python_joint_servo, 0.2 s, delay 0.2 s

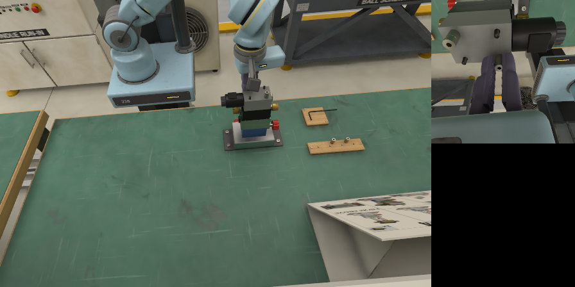R joints -92 52 -83 94 21 98 144, 411 370 215, 1 -2 -100, 17 -99 2, 9. Torso joints 472. Base. Camera 873 285 654, -56 -1 -83, 7 100 -5
arm.servo_j([-1.602, 0.911, -1.445, 1.636, 0.374, 1.712, 2.511])
arm.gripper.move(0.009)
torso.move(0.472)
base.move(0.000, 0.000, 0.000)

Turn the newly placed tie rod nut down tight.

arm.servo_j([-1.594, 0.874, -1.404, 1.657, 0.386, 1.667, 2.411])
arm.gripper.move(0.024)
base.move(0.000, 0.000, -0.001)
